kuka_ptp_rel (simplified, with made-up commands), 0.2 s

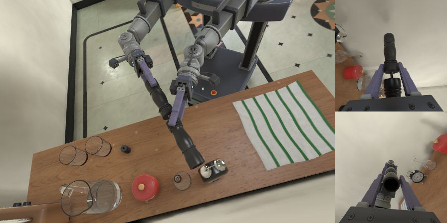R joints -3 79 79 90 -55 167, 733 59 296, 53 85 0, 19 -12 -98, 48. L joints -6 58 70 -90 -21 -1, 805 178 295, 96 26 0, 0 -1 100, 40. Torso joints 607. Camera 909 320 723, -27 -37 -89, -52 83 -20

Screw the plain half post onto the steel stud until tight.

R: PTP_REL {A1 0.12, A2 0.4, A3 0.4, A4 -0.07, A5 -0.27, A6 0.30}
R: GRIP(55.6)
L: GRIP(30.0)
